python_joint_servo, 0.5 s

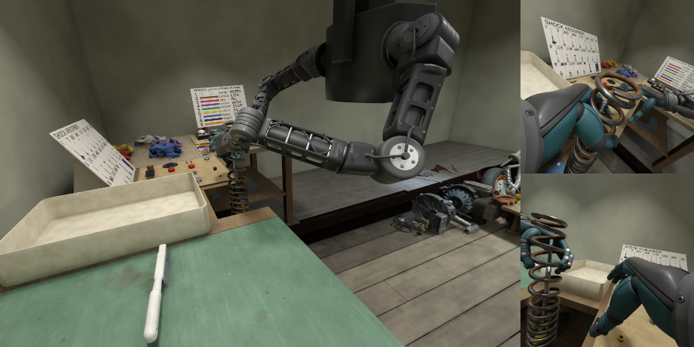R joints 41 72 -79 127 -31 -32 125, 490 -170 936, 43 50 -75, 87 0 50, 92, tips 15 -6 124, 21 101 125, 4 101 125, -12 101 121. L joints 30 19 -32 95 79 -69 14, 484 -34 976, -50 -62 -60, -78 62 1, 42, tips 15 -18 123, 21 -73 124, 4 -78 125, -13 -69 120. Torso joints 374. Base. Camera 697 738 1182, -33 -88 -35, -93 37 -7
right.servo_j([0.724, 1.259, -1.380, 2.211, -0.538, -0.564, 2.178])
right.gripper.move(0.092)
right.move_thumb(0.015, -0.006, 0.124)
right.move_index(0.021, 0.101, 0.125)
right.move_middle(0.004, 0.101, 0.125)
right.move_ring(-0.012, 0.101, 0.121)
left.servo_j([0.518, 0.331, -0.565, 1.655, 1.381, -1.207, 0.249])
left.gripper.move(0.042)
left.move_thumb(0.015, -0.018, 0.123)
left.move_index(0.021, -0.073, 0.124)
left.move_middle(0.004, -0.078, 0.125)
left.move_ring(-0.013, -0.069, 0.120)
torso.move(0.374)
base.move(0.000, 0.000, 0.000)

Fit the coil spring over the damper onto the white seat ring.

right.servo_j([0.725, 1.258, -1.380, 2.209, -0.538, -0.562, 2.178])
right.move_ring(-0.012, 0.100, 0.121)
left.servo_j([0.502, 0.327, -0.571, 1.619, 1.380, -1.187, 0.197])
left.gripper.move(0.027)
left.move_thumb(0.023, -0.057, 0.111)
left.move_index(0.020, -0.050, 0.118)
left.move_middle(0.005, -0.062, 0.119)
left.move_ring(-0.012, -0.067, 0.120)
